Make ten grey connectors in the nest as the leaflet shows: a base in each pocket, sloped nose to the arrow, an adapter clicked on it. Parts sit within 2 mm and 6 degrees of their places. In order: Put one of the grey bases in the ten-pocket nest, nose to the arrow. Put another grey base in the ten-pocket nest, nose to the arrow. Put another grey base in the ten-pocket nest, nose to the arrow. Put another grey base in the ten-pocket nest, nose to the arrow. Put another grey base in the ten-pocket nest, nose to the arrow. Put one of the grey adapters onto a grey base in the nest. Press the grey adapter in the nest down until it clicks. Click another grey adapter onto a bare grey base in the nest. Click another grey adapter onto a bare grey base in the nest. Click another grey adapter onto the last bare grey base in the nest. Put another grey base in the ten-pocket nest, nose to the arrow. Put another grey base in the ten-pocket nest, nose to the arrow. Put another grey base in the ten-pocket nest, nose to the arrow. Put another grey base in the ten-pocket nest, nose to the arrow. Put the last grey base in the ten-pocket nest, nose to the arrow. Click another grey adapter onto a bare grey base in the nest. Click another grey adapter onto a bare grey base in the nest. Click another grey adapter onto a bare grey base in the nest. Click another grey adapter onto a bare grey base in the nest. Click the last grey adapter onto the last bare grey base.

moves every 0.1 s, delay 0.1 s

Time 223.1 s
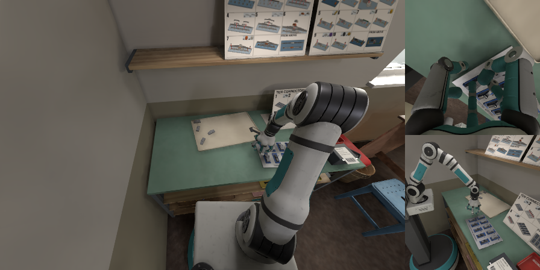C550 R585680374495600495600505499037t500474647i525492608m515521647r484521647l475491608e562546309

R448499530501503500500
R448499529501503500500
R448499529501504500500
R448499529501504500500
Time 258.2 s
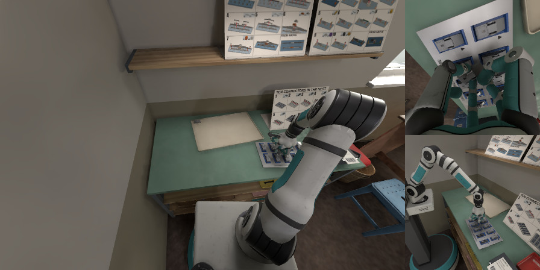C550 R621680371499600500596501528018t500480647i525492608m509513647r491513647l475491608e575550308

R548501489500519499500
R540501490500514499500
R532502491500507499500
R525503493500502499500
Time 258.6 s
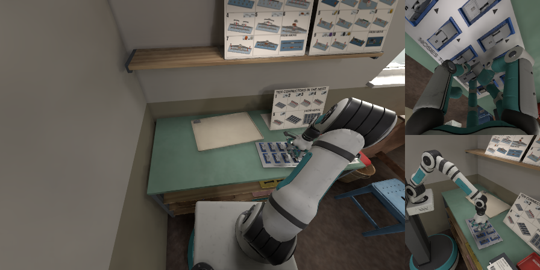C550 R641681367499600500600501502018t500480647i525492608m509513647r491513647l475491608e585556307

R517504495
R511502497
R505501498
hold
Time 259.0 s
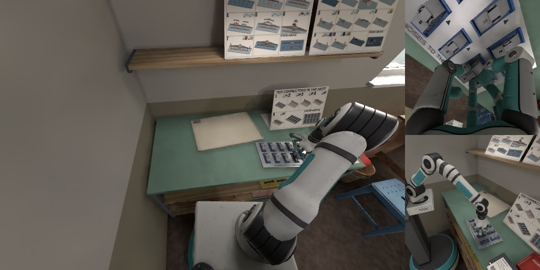C550 R648682365499600500600501502018t500480647i525492608m509513647r491513647l475491608e590559307

hold
R499498499
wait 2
R498499499
hold
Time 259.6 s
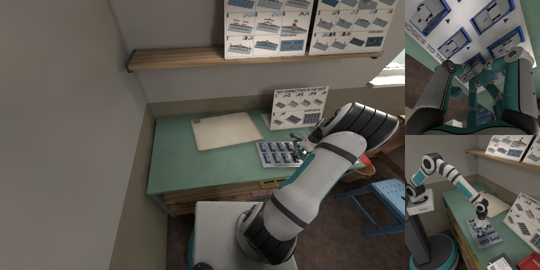C550 R648682365500600500600500502018t500480647i525492608m509513647r491513647l475491608e590560307

hold
hold
R499500500499499500500
R500501500499498501500
R500503500499499501500
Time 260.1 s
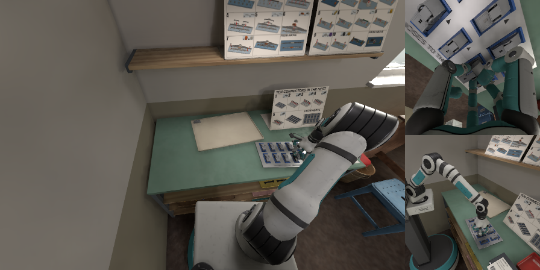C550 R648682365500600499600500503018t500480647i525492608m509513647r491513647l475491608e590560307

R500504499
R499505500
R499505499
hold
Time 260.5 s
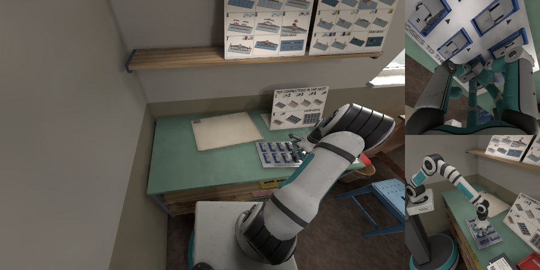C550 R648684365499600498600502504018t500480647i525492608m509513647r491513647l475491608e591561308

hold
hold
R500498499
R499496499
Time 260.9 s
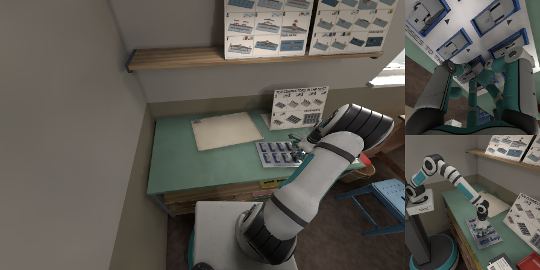C550 R648685365499600498600501504018t500480647i525492608m509513646r492513646l475491608e591561309

R499495499
R499494499
hold
hold
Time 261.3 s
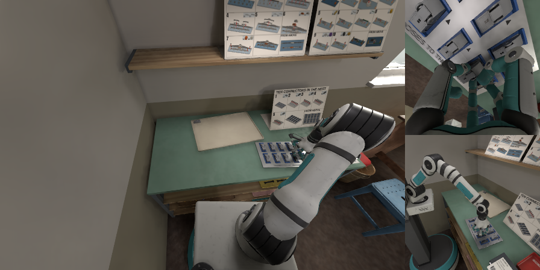C550 R648683365499600498600501504018t500480647i525492608m509513646r492513647l475491608e590561308

hold
R501500499500500501500
R502500499500499502500
R502502499
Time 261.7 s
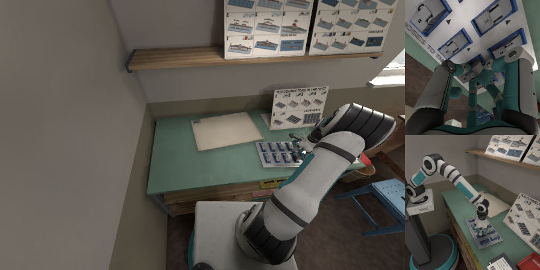C550 R648683365498600498600502504018t500480647i525492608m509513646r492513647l475491608e591561308

R500503499500500501500
R499503500
R499502500
R499501499
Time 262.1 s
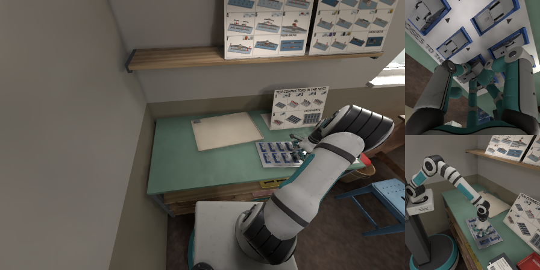C550 R649685365496600498600504504018t500480647i525492608m509513646r492513647l475491608e592563308

hold
hold
hold
R499503500
R499507500
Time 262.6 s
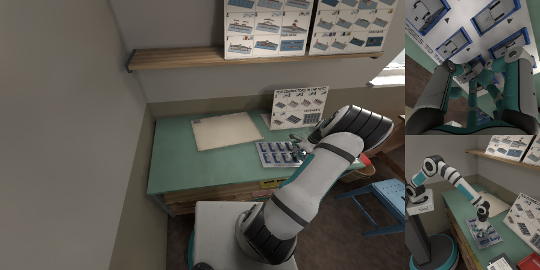C550 R649685365496600498600504504018t500480647i525492608m509513646r492513647l475491608e592563309

R499509499
R500507499
R500505499
hold
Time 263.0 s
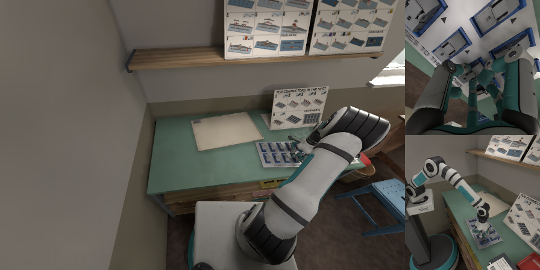C550 R649689365496600498600504504018t500480647i525492608m509513646r492513647l475491608e593565310

R499501499t500503500m502501501r498501500
R499500499t500505500m503501501r497501500
Rt500507499m504502502r496502500
R500499499t500509498m503500501r496500500
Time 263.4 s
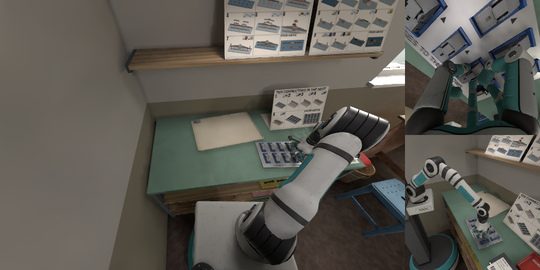C550 R649689365496600498600504504020t500480648i525492608m510514647r490514647l475491608e593565310

R500499499t500509496m502498500r498498500
Rt500509494m501496499r500496500
Rt500488499m505506500r495506500
Rt500489497m505507499r495507499
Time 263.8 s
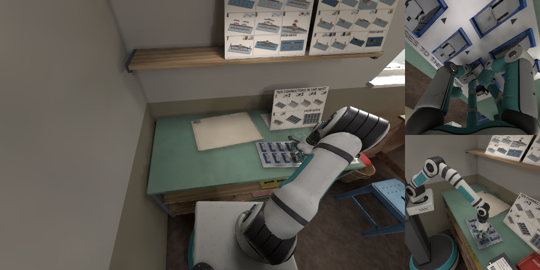C550 R648689365496600498600504504022t500482647i525492608m511516648r488516648l475491608e593565310

Rt500489497
Rt500492499m503505500r497505500
Rt500498502m501501500r500501500
Rt500502502
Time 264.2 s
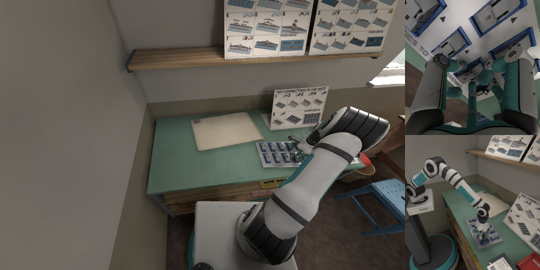C550 R649689365496600498600504504040t500470644i525492608m516522647r483522647l475491608e593565310

Rt500504502
Rt500504500r501499500
Rt500502500
hold
hold
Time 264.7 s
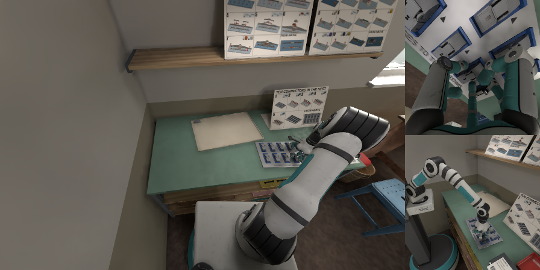C550 R649689365496600498600504504038t500473647i525492608m516522647r484522646l475491608e593565310

R499491499
R499483499501499500500
R495479501501495500500
R489481504501489500500
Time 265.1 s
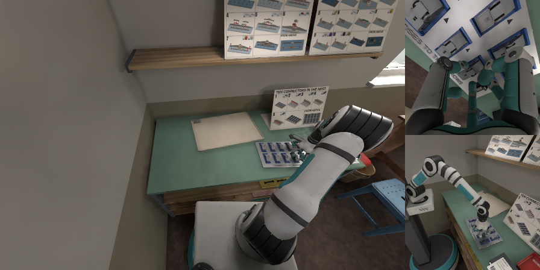C550 R648685365496600499600504506038t500473647i525492608m516522647r484521647l475491608e592563309

R478486510501482500500
R469492514502477500500
R462495518503470499500
R458498520503465499500
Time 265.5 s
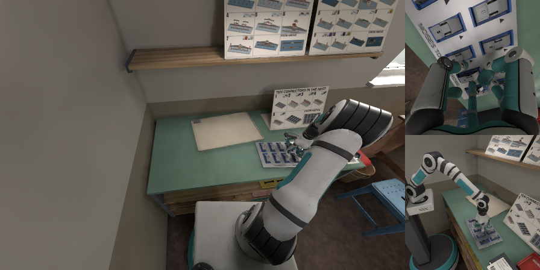C550 R638680370497600500594503534038t500473647i525492608m516522647r484521647l475491608e587558308

R457498521503463499500
R457499520503462500500
R457499520503462499500
R457499520502462498500
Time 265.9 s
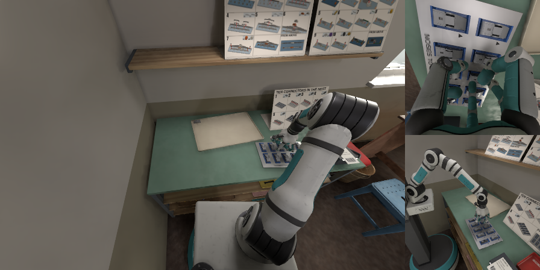C550 R620680380498600503561499579038t500473647i525492608m516522647r484521647l475491608e578554311

R457499521502462498500
R458499521503462499500
R458499520503462498500
R458499520503462498500
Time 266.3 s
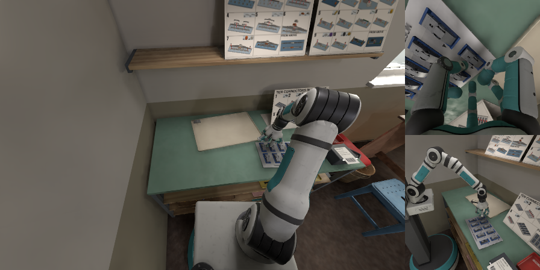C550 R602680389499600505509495599038t500473647i525492608m516522647r484521647l475491608e570553314

R457499520502463497500
R458499520502463497500
R458499521502462497500
R458499521502462497500
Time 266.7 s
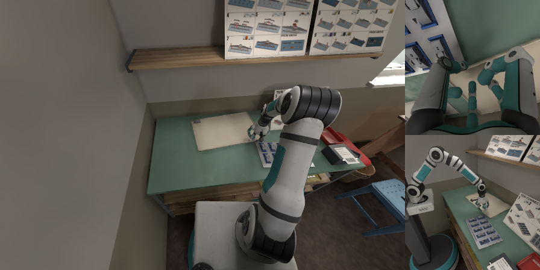C550 R584680398500600508454493589038t500473647i525492608m516522647r484521647l475491608e561552317

R458499520502462497500
R458499520503463496500
R458499520503463496500
R458499520502462496500
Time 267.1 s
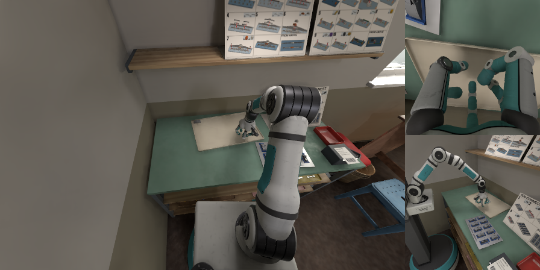C550 R565680407501599511414495550038t500473647i525492608m516522647r484521647l475491608e553554321

R458499521502462495500
R458499521502463495500
R458499520502463495500
R459500520501462494500
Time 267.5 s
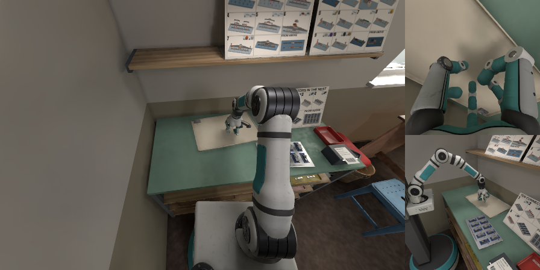C550 R547680417501599514400502496038t500473647i525492608m516522647r484521647l475491608e545557325

R459499520501462494500
R459499520502463494500
R459499520502463494500
R458499520501463494500
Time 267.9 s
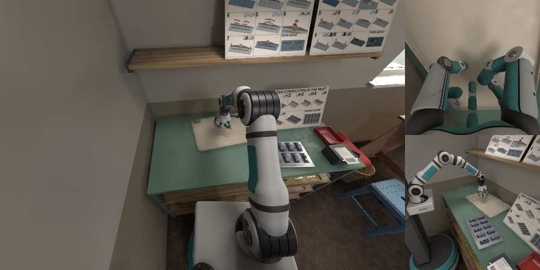C550 R529680426502599516418511443038t500473647i525492608m516522647r484521647l475491608e537562329

R458499521501463493500
R459499521502463493500
R459499520502463493500
R460499520501464493500
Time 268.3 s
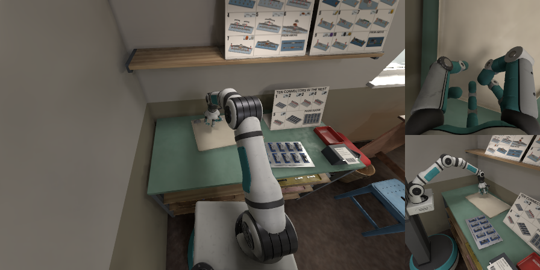C550 R511680435503598519462519409038t500473647i525492608m516522647r484521646l475491608e529571333

R461500519501468494500
R464501517501473495500
R469501515501480496500
R474501513501486497500
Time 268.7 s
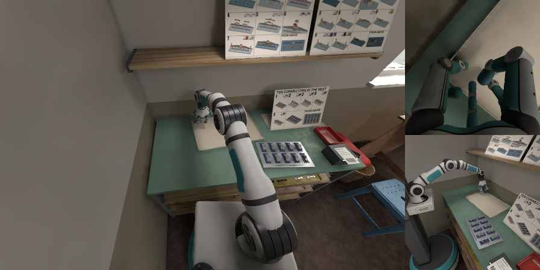C550 R496680442503598521503521402038t500473647i525492608m516522647r484521647l475491608e521582337

R479502510501493498500
R483502508
R489502505
R494502503500500501500
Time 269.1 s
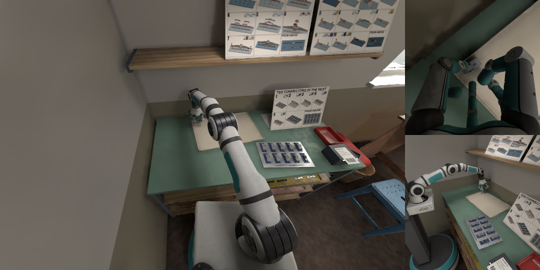C550 R486682448504597522517521404038t500473647i525492608m516522647r484521647l475491608e516593340

R497500501
hold
hold
hold
hold
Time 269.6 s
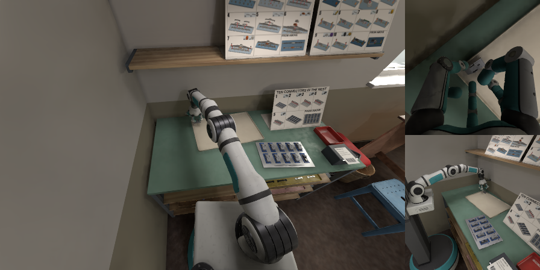C550 R484682448504598522517521404038t500473647i525492608m516522647r484521647l475491608e515597341

hold
R503499499
hold
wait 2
R501507498
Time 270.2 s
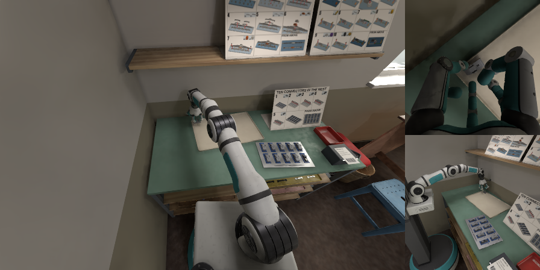C550 R485682449503598522517521404038t500473647i525492608m516522647r484521647l475491608e515597341

R501515498
R501517498
R501513499
R501509499
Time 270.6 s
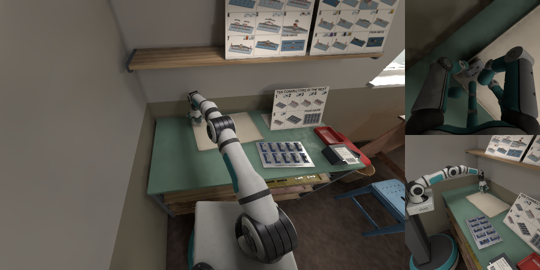C550 R485688448504598522517521404038t500473647i525492608m516522647r484521646l475491608e515600341

R501506498
R501502498
hold
hold
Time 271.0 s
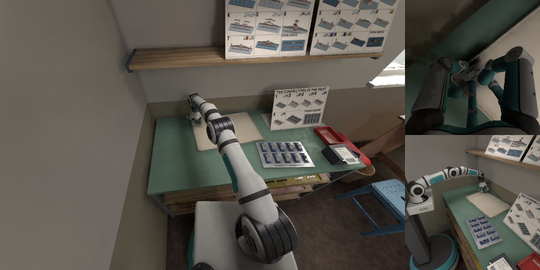C550 R485691448503598522517521404038t500473647i525492608m516522647r484521646l475491608e515601342

Rt500509500m495493500r505493500
hold
Rt500508500m494492499r505493500
Rt500510498r503496500
Rt500511497m497495499r503497500
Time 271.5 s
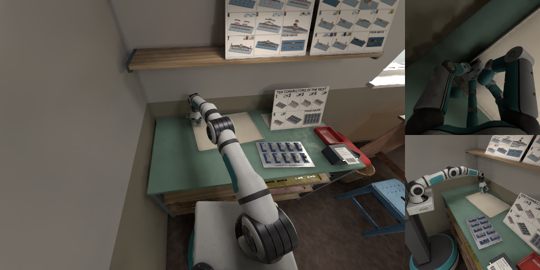C550 R484691448503598522517521404024t500479647i525492608m512516647r488516647l475491608e515601342

Rt500513496m496494498r504495499
Rt500513494m495491497r505493497
R502501498t500513492m494489496r506490495
Rt500513490m494487494r506489493
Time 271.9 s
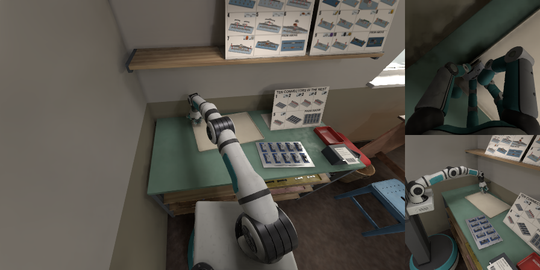C550 R484690449503597522517521404021t500481649i525492608m510515648r490515648l475491608e515601342

Rt500511489m494486492r505488493
hold
hold
R501488499
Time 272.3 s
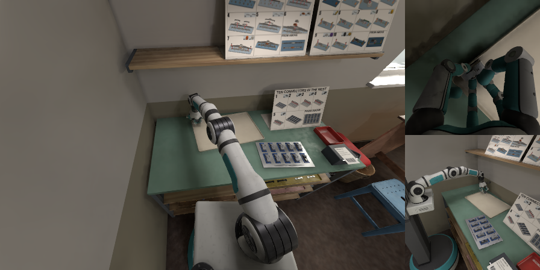C550 R485691448504598522517521404018t500479645i525492608m509512647r491512646l475491608e515601342

R502478498
R511473494500502500500
R522477489500505501500
R534483484499508501500
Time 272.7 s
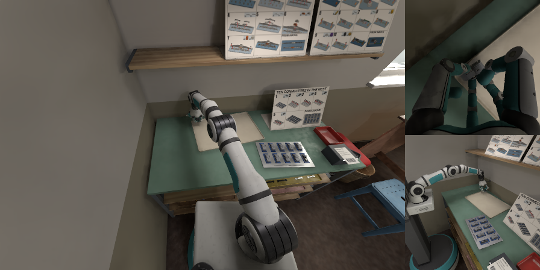C550 R485685448504598522517521404018t500479645i525492608m509512647r491512646l475491608e516595341

R544490479498511501500
R552496475498514501500
R557498473498517501500
R559498472498517501500
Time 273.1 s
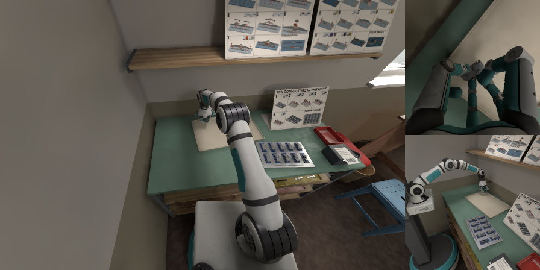C550 R504680439505598519500519402018t500480645i525492608m509512647r491512646l475491608e524578336

R559498472498517501500
R558499472498518501500
R558499472498518501500
R558499472498517500500
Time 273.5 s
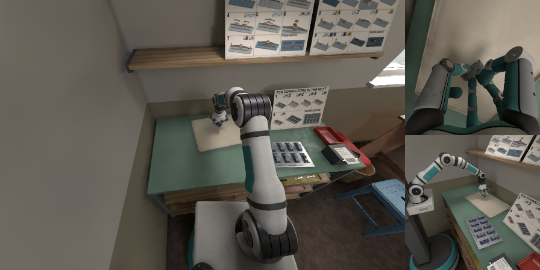C550 R529680428508599515474517405018t500480645i525492608m509512647r491512646l475491608e534566331

R558499472498517500500
R558499472499517500500
R559499472499517499500
R559499472499518499500
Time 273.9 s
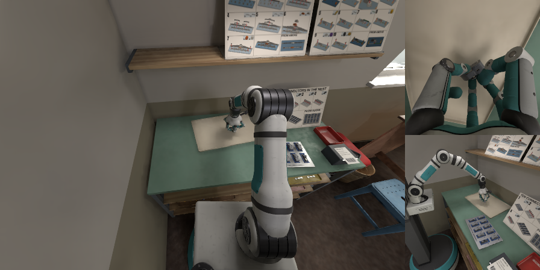C550 R553680416510599511450515414018t500480645i525492608m509512647r491512646l475491608e545559326

R558499473499518499500
R558499473499517499500
R558499473499517499500
R558499472499518499500
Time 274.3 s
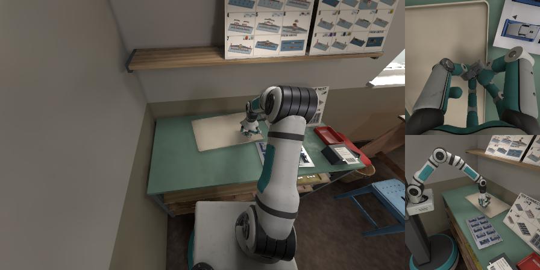C550 R578680405513599507430514430018t500480645i525492608m509512647r491512646l475491608e555555321

R558499472499518498500
R557499472499517498500
R557499472500517498500
R558499473500517498500
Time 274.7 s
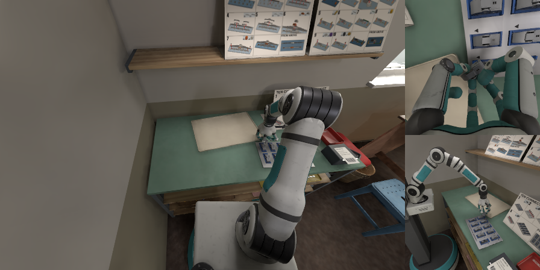C550 R600680394516599502416515448018t500480645i525492608m509512647r491512646l475491608e565554317

R558499473500517498500
R557499472500517497500
R557499472500517497500
R554499474500515497500
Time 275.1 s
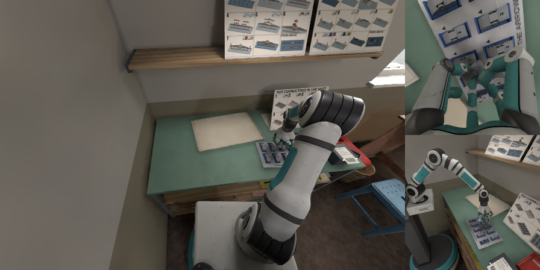C550 R628680381518598498405517474018t500480644i525492608m509512647r491512646l475491608e575555314

R550500476500512497500
R543501479500509498500
R537501482501507498500
R529502485
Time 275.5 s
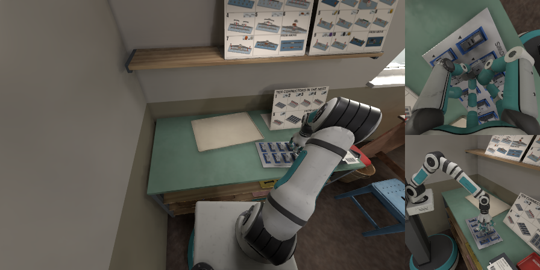C550 R650680371520598494402520492018t500480644i525492608m509512647r491512646l475491608e585559311

R523502488500501499500
R516501492
R510501494
R505500497
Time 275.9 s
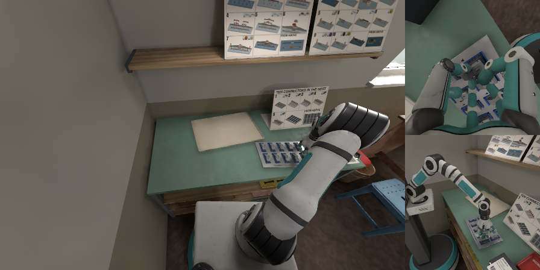C550 R661681366521598494402521496018t500480644i525492608m509512647r491512646l475491608e590562310

hold
R499499499
hold
hold
hold
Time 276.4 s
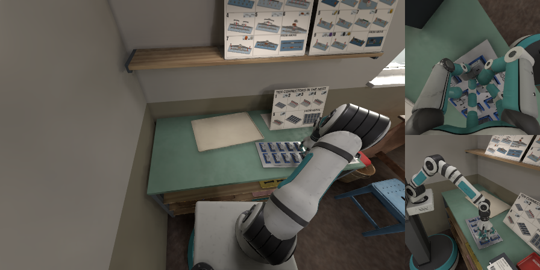C550 R662682365521598494402521495018t500480644i525492608m509512647r491512646l475491608e591562309

R498499499
R497499500
R498498500
hold
hold
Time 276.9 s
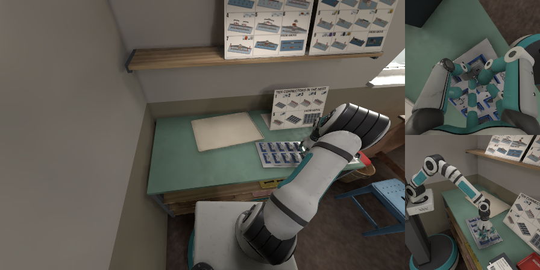C550 R662682366521598494402521495018t500480644i525492608m509512647r491512646l475491608e590562309

R499499499
R499499499500500503500
R500499499499500508500
R501500498498501510500
R501501498498501510500
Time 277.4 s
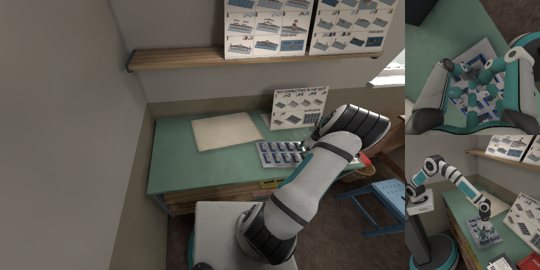C550 R662682366516598493401516495018t500480644i525492608m509512647r491512646l475491608e592563310

R500500499499500508500
R500499499500500506500
R500500499500500503500
R499503499
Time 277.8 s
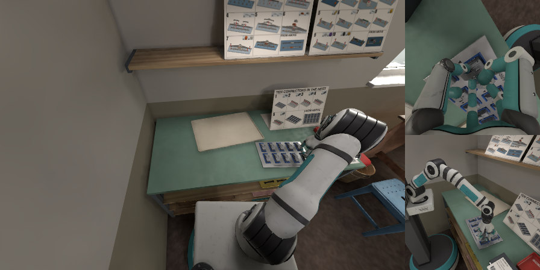C550 R662682365504600491400504496018t500480644i525492608m509512647r491512646l475491608e595568310

R499505499
R499505499
R499504499
R499501499
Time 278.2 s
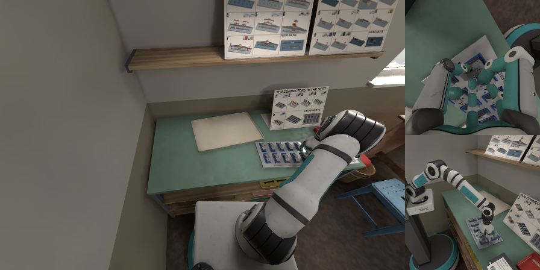C550 R662684365503600491400503496018t500480644i525492608m509512647r491512646l475491608e596569311

hold
hold
R499503499
R499507499
R499509499
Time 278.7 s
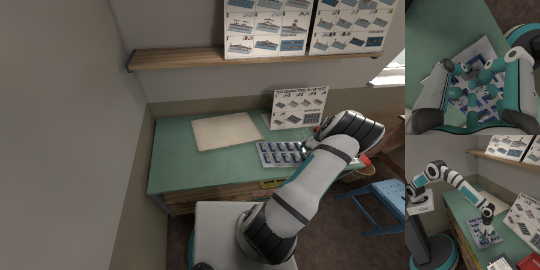C550 R662685365503600491400503496018t500480644i525492608m509512647r491512646l475491608e596570311

R500507499
R500504499
R499503499
R499502499
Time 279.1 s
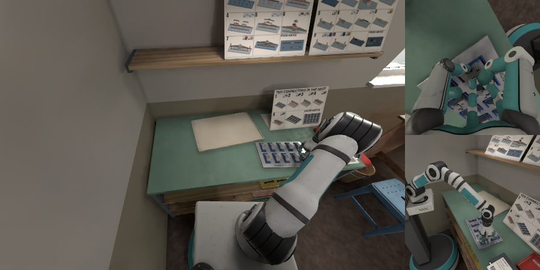C550 R662688365503600491400503496018t500480644i525492608m509513647r491512646l475491608e597571312

R499500499
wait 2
Rt500497500m505507500r495507500
Rt500495500
Rt500494500m505507500
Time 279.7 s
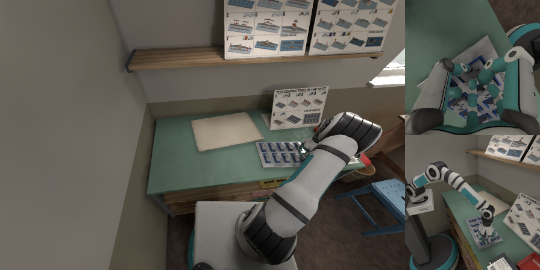C550 R662689365503600491400503496022t500479644i525492608m511514646r490514646l475491608e597571312

Rm506507500r494507500
Rt500499501m503504500r497504500
Rt500500502
hold
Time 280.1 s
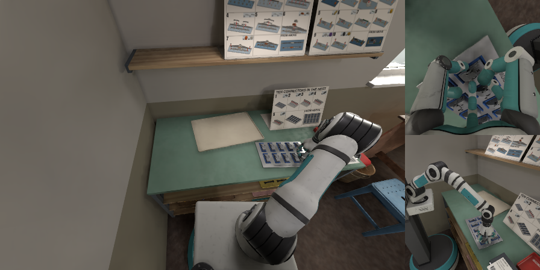C550 R662689365503600491400503496036t500474644i525492608m516521646r485521646l475491608e597571312

Rm499500500r500500501
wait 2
R499490499t500499501
R500480499
R501472498
